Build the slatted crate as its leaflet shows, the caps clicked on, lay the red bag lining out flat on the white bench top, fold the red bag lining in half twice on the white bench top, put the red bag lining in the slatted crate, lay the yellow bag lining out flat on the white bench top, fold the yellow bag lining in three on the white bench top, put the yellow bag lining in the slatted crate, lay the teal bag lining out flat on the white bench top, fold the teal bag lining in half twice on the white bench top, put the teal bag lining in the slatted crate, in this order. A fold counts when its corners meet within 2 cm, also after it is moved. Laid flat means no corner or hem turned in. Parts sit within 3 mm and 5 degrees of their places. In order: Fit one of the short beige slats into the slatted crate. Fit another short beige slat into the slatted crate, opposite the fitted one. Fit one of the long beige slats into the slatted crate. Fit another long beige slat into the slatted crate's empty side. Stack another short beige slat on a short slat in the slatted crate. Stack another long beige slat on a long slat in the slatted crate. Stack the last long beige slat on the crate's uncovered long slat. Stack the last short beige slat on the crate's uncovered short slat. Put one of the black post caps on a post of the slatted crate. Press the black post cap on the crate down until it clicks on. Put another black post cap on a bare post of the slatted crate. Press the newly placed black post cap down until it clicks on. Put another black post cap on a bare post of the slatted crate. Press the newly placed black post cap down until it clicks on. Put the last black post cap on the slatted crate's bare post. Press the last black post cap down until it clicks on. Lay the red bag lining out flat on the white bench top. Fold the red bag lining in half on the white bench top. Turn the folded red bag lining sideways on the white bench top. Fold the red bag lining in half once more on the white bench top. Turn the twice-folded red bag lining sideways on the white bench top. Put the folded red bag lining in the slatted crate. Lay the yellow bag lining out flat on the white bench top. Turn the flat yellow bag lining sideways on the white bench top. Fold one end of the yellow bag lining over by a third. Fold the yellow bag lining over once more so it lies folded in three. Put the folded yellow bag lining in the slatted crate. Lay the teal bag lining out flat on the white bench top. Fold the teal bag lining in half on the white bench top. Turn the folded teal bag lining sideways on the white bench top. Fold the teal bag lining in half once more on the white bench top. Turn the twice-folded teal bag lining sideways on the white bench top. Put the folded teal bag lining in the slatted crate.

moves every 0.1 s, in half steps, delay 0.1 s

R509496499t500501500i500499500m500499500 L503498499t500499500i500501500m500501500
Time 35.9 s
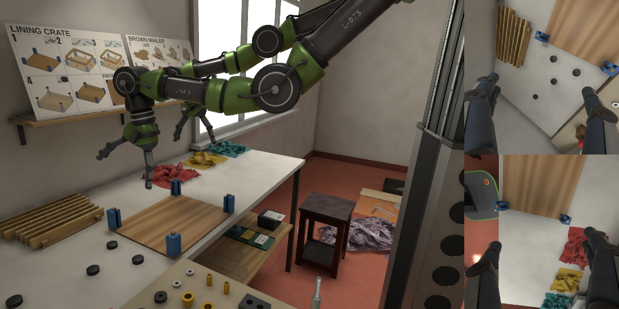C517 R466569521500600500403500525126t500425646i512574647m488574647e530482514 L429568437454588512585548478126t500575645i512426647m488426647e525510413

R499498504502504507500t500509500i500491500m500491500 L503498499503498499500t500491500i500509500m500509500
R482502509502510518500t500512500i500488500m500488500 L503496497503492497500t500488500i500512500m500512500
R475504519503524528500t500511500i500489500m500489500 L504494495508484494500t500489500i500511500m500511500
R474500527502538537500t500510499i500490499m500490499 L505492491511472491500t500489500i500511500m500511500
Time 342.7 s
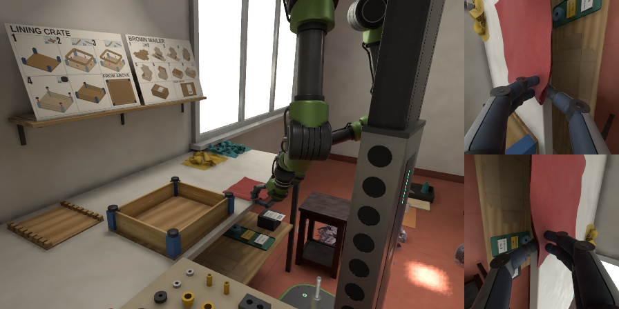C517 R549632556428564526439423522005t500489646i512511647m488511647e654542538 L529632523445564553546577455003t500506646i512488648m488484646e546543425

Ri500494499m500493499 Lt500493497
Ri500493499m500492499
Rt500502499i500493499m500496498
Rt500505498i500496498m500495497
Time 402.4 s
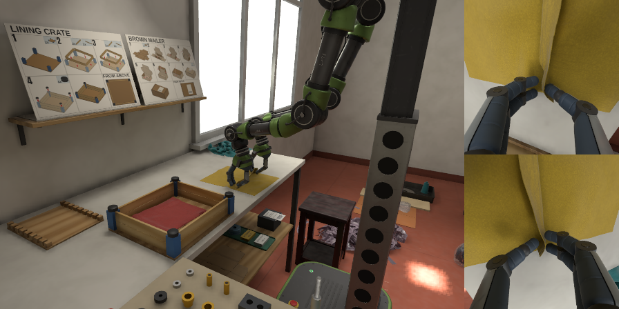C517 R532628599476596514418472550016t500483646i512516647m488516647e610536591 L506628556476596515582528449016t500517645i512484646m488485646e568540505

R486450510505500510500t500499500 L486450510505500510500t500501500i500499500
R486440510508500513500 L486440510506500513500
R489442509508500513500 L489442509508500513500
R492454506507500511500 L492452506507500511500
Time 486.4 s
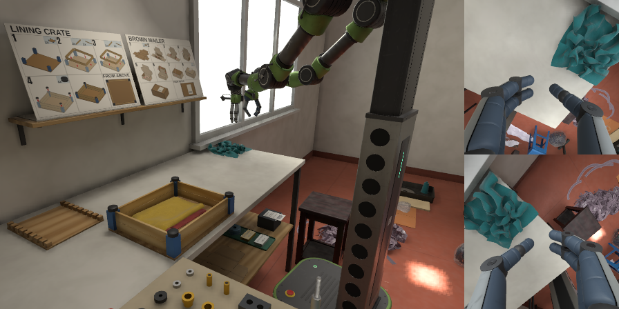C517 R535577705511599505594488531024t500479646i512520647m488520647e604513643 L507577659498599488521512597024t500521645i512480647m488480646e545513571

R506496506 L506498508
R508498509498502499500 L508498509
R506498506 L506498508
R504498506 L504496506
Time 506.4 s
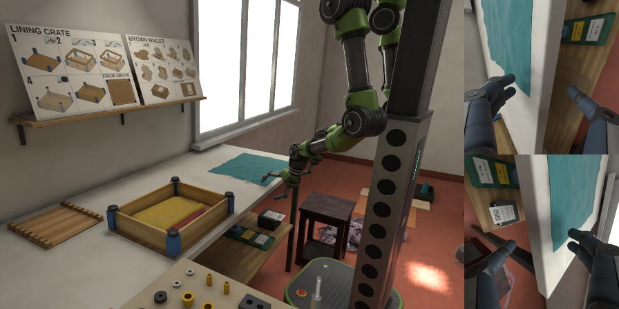C517 R595638637435564541446423535082t500450646i512549647m488549646e684545580 L547638562435564541555577466082t500550645i512451647m488451647e603541479

R511518491 L514518496
R519508487 L521508488
R529504482 L527504482m500501500
R535502478i500498500 L533502477i500503500
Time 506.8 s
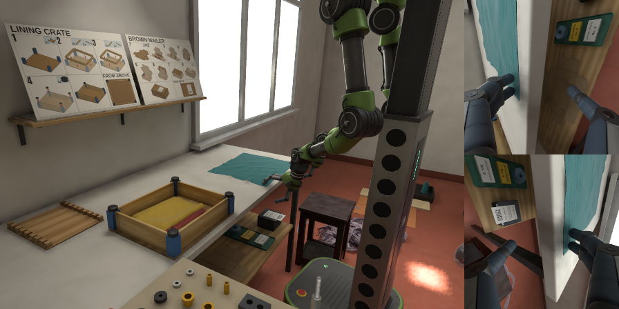C517 R597641635435564541446423534084t500450646i512551647m488551646e685545580 L550641561435564541554577466085t500550645i512448647m488448646e601541478

R535502478i500497500m500497501 L535502478i500504500m500504500
R530500481i500496500 L530500481
R523498487t500503499i500495500m500494500 L522498484t500495500i500505500m500506500
R513496492t500511500i500487500m500488500 L511496491t500487500i500513500m500513500
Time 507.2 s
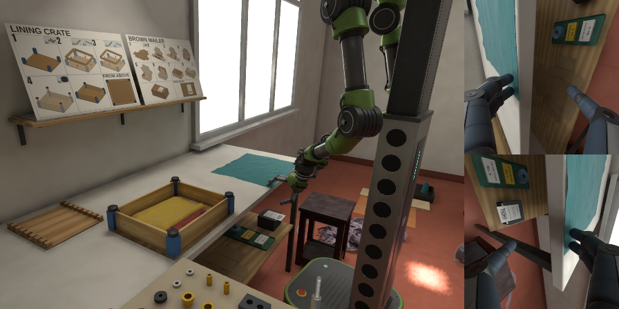C517 R601641633435564541446423534084t500450646i512551646m488551647e688543578 L555641558435564541554577466085t500550645i512448646m488448646e598540474

R505496497t500511500 L503496497m500513500
R500496500t500512500i500488500m500488500 L500496500t500488500i500512500m500513500
R499496502t500512500i500501500m500488500 L498496499t500488500i500499500m500500501
R497496501499500497500t500512500i500502500m500488500 L497496501498500499500t500488500i500498500
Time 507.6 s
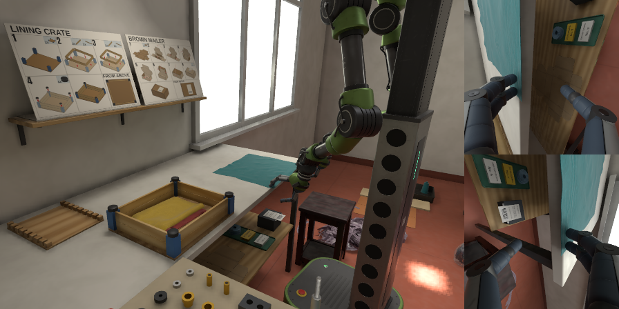C517 R602640632434563541446422534067t500461646i512545647m488545647e690543577 L556640557435564541554577466067t500538645i512454646m488454646e597539473

R497496501t500512500m500501500 L496496501t500488500m500498500
R497496501t500512500m500501500 L494494504t500488500
R497496503t500513500 L495492503t500491500i500501500
R495494503t500503499i500495500m500495500 L497492503t500498499i500506500m500505500
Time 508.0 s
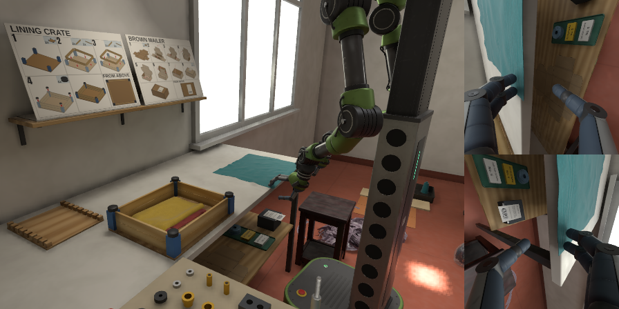C517 R602639632435564541446423534051t500477646i512547647m488543647e689543577 L555639558435564541554577466052t500522645i512453646m488453647e598539473

R495492503t500503500i500496500m500497500 L497492503t500497500i500504500m500504500
R495492503t500503500i500488500m500489500 L497492503t500496500i500511500m500512500
R497492503i500488500m500488500 L495492503t500496500i500512500m500512500
R497492503i500488500m500488500 L495492503t500497500i500512500m500512500
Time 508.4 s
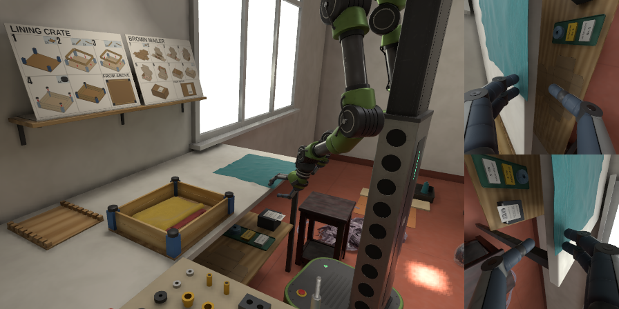C517 R601638633435564541446423534040t500482646i512540647m488537647e689543577 L555638558435564541554576466041t500518645i512460647m488460647e599539473

R497494503i500488500m500488500 L495494503i500512500m500512500
R497494503i500488500m500487500 L497494503i500512500m500512500
R497494503i500488500m500487499 L497494501i500512500m500512500
R497496501i500487500m500486499 L497496501i500513500m500513500
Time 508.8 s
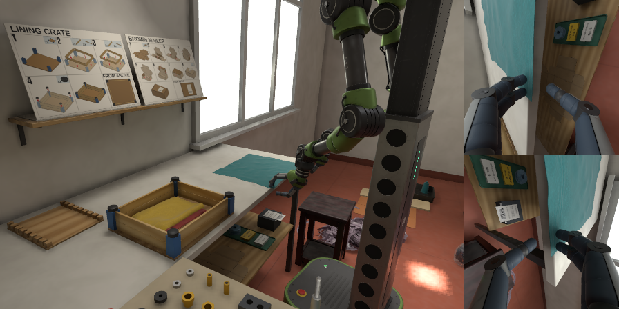C517 R600637633435564541446423534028t500484646i512529647m488529648e689543577 L554637559435564541554577466029t500516645i512470647m488470647e599539473

R497496501t500503499i500497499m500496498 L496496501i500513499m500513499
R497498501t500508498i500495498m500494498 L496496501t500494498i500506498m500506498
R497498501t500508498i500495498m500494498 L496498501t500499500i500504499
R495496503t500507498 L497498501t500493498i500508498m500508498
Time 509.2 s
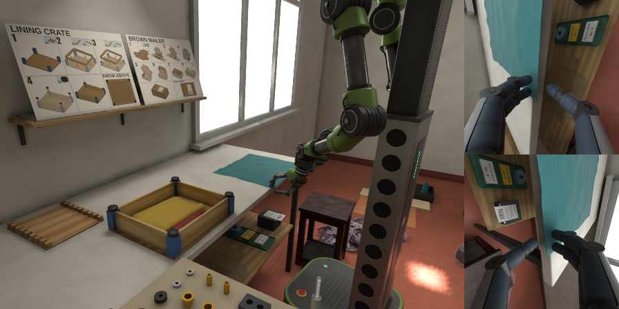C517 R600636633435564541446423534020t500486645i512524647m488523647e689543577 L553636559435564541554577466021t500515645i512477648m488477648e600539473

R497494503t500494501i500497500m500497500 L497496503t500503501i500504500m500504500
R497494503i500496500m500495500 L497494503i500506500m500504500
R497492503t500497502 L495494503t500500501i500505500m500505500
R495492503t500503501i500496500m500495500 L495492503t500497501i500506500m500505500
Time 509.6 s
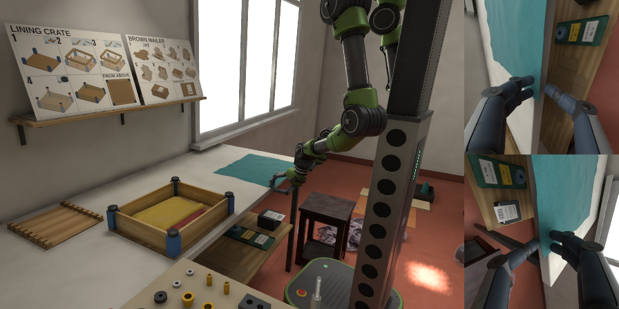C517 R599635634435564541446423534016t500487645i512520646m488520646e689543577 L553635559435564541554577466016t500514645i512480647m488480647e601539473

R497492501i500496500m500495500 L497492501i500506499m500505500
R497492501t500505500i500496500m500495500 L497492501t500496500i500506500m500505500
R497492501t500505500i500496500m500495500 L499492502t500495500i500506500m500505500
Rt500505500i500496500m500495500 Lt500495500i500505500m500505500
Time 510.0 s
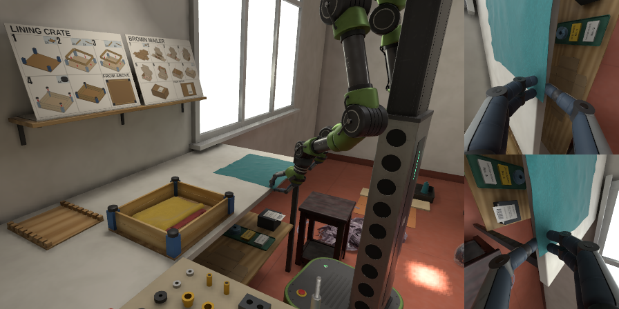C517 R598634634435564541446423534007t500491646i512515646m488514647e689543577 L552634560435564541554576466006t500510646i512487647m488487647e601539473

R500496500t500505500i500496500m500495500 Lt500495500i500506500m500505500
Rt500501500i500496501m500495500 Lt500495500i500506500m500505500
Ri500496501m500495500 Lt500494500i500506500m500506500
Ri500495500m500494499 Li500508499m500506499
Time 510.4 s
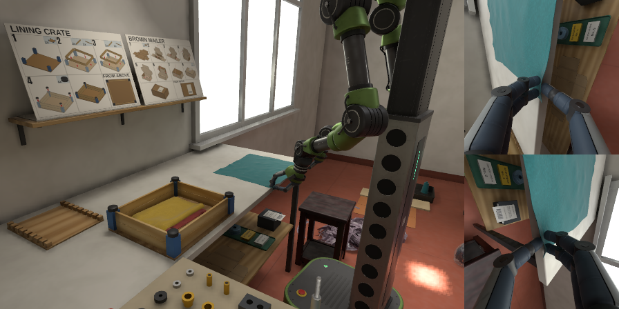C517 R598633634435564541446423534000t500494646i512511646m488510647e689543577 L552633560435564541554577466000t500506646i512490648m488490647e601539473

Rt500500499i500494499m500493499 Lt500497499i500503499m500508499
Ri500493499m500493499 L498502499t500493497i500507497m500506498
Rm500495499 Lt500490495i500510496m500508496
Ri500494500m500498499 Lm500508496
Rt500503498i500497498m500496498
Rt500507497i500494497m500492497
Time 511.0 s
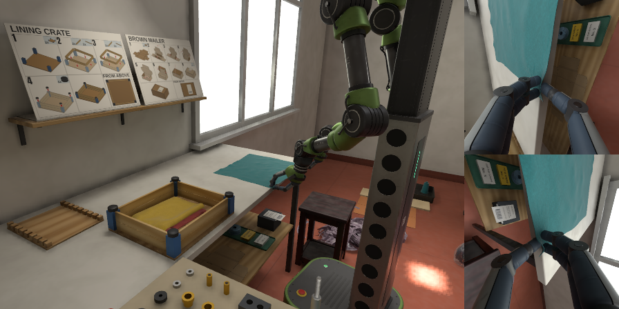C517 R598632634435564541446423534000t500492646i512507648m488507648e689543577 L552633560435564541554577466000t500506647i512491648m488491648e601539473

Rt500507497i500493496
R502498501t500508497i500492497m500491497 L501498498
R504490499t500506497i500493497m500493497 L501488496
R507472498t500506498 L504472495
R511448498t500507497m500492496 L507448492i500508497
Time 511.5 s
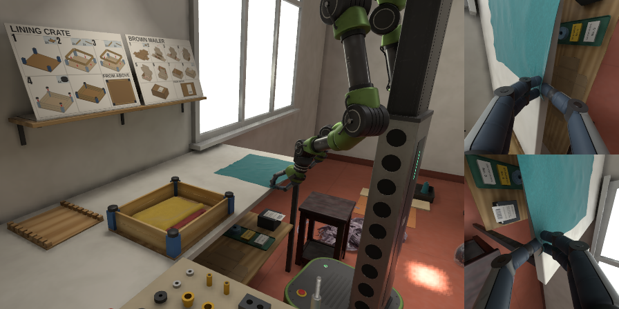C517 R599631634435564541446423534000t500493645i512506647m488506647e690543576 L552631560435564541554577466000t500504646i512493648m488492647e602538472

R516422495t500508497i500493497 L510422489t500491496
R516400495m500492496 L513400487501500503500t500490496i500508497m500507498
R517384493501500503500t500509496i500492497 L515384488t500489495i500509496m500507497
R515372492t500510495m500491496 L514372490m500508497
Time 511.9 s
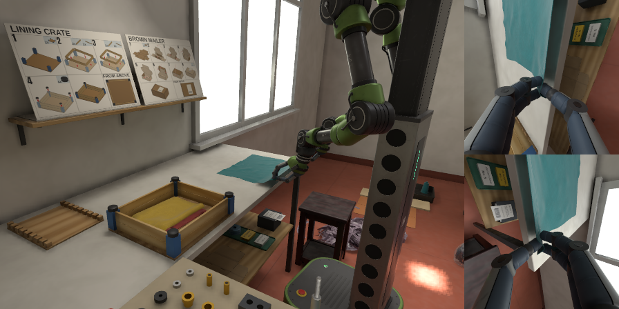C517 R601617633435564541446423534000t500493645i512506647m488505647e696540572 L554617558435564541554577466000t500503646i512493648m488493647e602534464

R513366492t500511495i500491496m500490496 L511364491501500503500t500488494i500510495m500509496
R511362493503500503500i500490496 L511362493t500487494i500511495
R510368495t500512494i500490495m500489495 L509368492501500503500t500487493m500510495
R508382496t500513494i500489495m500488495 L506382494t500486493i500512495
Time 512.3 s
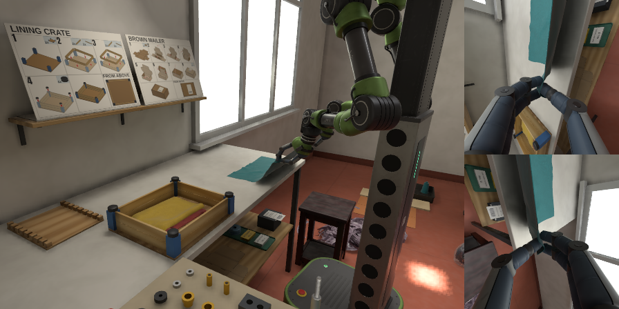C517 R603594632434563542447422533000t500493645i512505647m488505647e702536568 L556594556435563541554577466000t500503646i512494647m488493647e600529456

R497414501499500497500t500514493m500488494 L497414501498498499500t500485492i500513494m500511495
R481462513493500489500t500515493i500488495m500487494 L482462511492498491500m500512495
R462510525487500481500 L462510525487498481500t500484491i500514493
R445550536482500473500 L445550536482500473500m500513494
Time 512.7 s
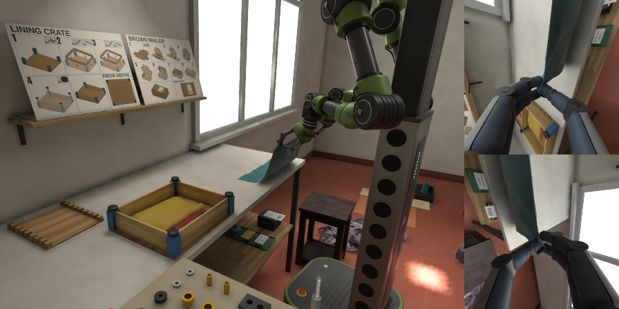C517 R602585632436565540444424534000t500493645i512505647m488505647e701536568 L555585557436566540555575465000t500503646i512494647m488494647e601529456

R436572544478500465500i500488494 L435572543480500466500
R431580546475500462500 L430580546477500463500
R435572541477500463500 L436572539479500463500
R449554531481500468500 L449556531481500468500
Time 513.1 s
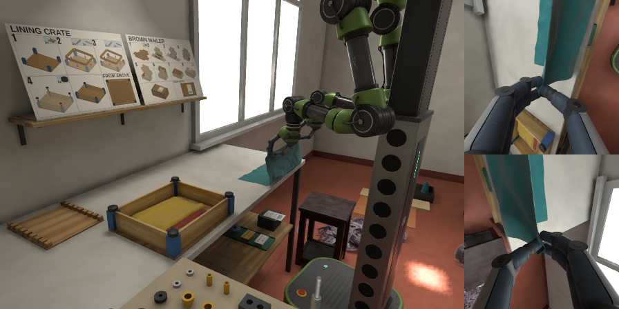C517 R593596639450580531432441543000t500493645i512505647m488505647e683545580 L545596563449580531568559457000t500502646i512494647m488494647e609540478

R466534518486500478500 L466536518486500478500
R485518508
L496506501497500495500
hold
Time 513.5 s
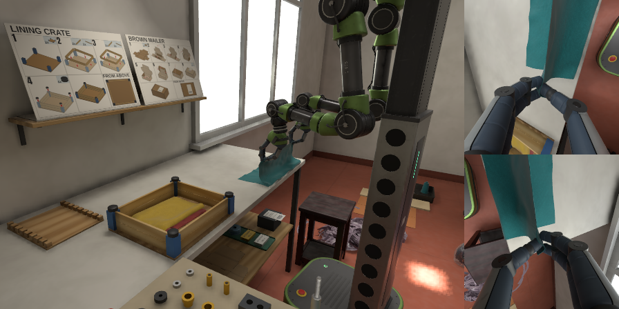C517 R587603642460588525425453547000t500493645i512505647m488505647e669548590 L540603567460588525575547453000t500502646i512494647m488494647e603545494

R502498501
hold
hold
hold
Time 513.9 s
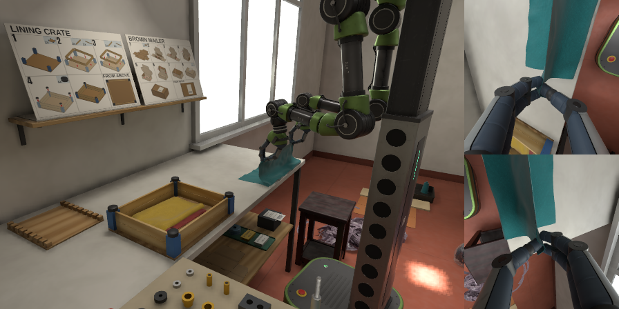C517 R587603642460588525425453547000t500493645i512505647m488505647e669548590 L540603567460588525575547453000t500502646i512494647m488494647e603545494

hold
R494504504501500498500 L494504504
R486512510499502497500 L483510513499502497500
R470528521497502495500 L466526524497502495500
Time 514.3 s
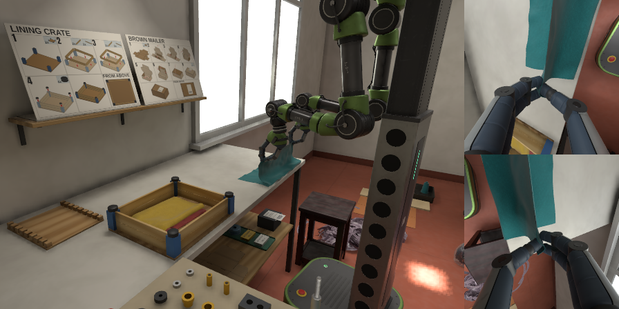C517 R586603643460588525425453547000t500493645i512505647m488505647e668548590 L539603567460588525575547453000t500502646i512494647m488494647e603545494

R456544529494504492500 L450542534494502492500
R445558536494502487500 L443560538491502489500
R445568538491502484500 L442568540490502486500
R448572535491500484500 L445572536491502484500
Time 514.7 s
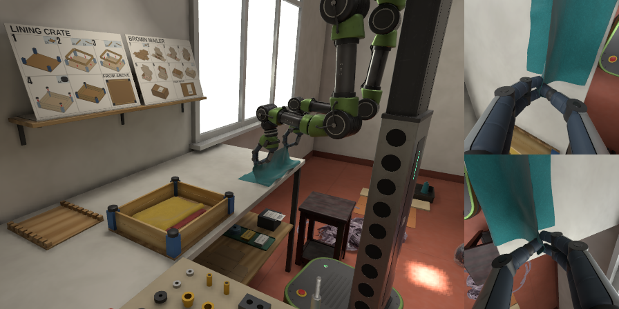C517 R579610648465591523424458549000t500493645i512505647m488505647e660548596 L532610572465591522576541450000t500502645i512494647m488494647e597548503

R451570532489500483500 L449570531491500484500
R457564528490500486500 L457564528490500486500
R463556523491500489500 L463556523491500489500
R470548519494500492500 L471548518494500492500
